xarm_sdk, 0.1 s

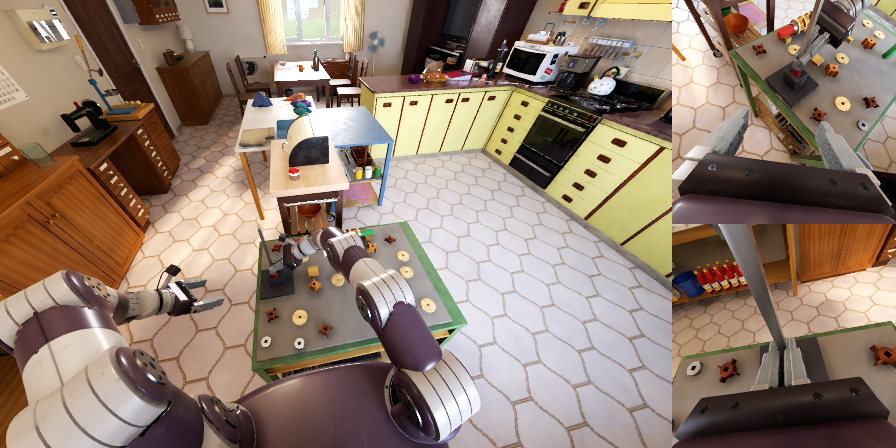R 571 131 129, 1 83 -56, 100 -1 0, 9. L 454 316 208, 47 -54 -70, -76 -65 0, 94. Base. Camera 23 -14 878, 69 -14 -71, -19 -98 0
right.set_servo_cartesian([571.3, 130.9, 129.4, 180.0, -55.8, 89.6])
right.set_gripper_position(85)
left.set_servo_cartesian([453.7, 316.3, 207.6, -179.6, -45.8, -49.9])
left.set_gripper_position(850)
base.move(0.0, 0.0, 0.0)

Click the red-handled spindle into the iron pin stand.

right.set_servo_cartesian([573.1, 130.6, 130.1, 179.9, -56.2, 89.1])
right.set_gripper_position(365)
left.set_servo_cartesian([449.0, 310.5, 200.9, -179.7, -45.8, -52.1])
